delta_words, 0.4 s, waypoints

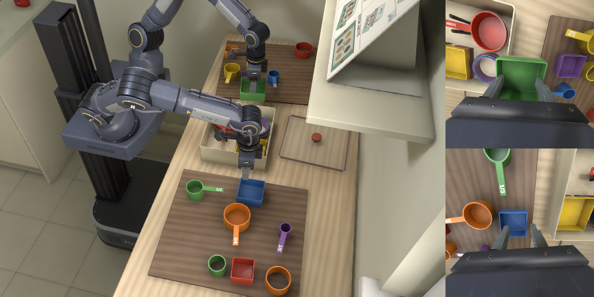R 76 1019 784, 0 100 0, 11 0 99, 44. L 117 1001 1169, 0 100 0, 9 0 100, 68. Base. Camera 1143, 0 76 65, 100 0 0

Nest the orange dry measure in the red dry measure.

R left 17 down 6 near 94 ccw 2 L left 6 near 96 cw 3 open 4 B500500500
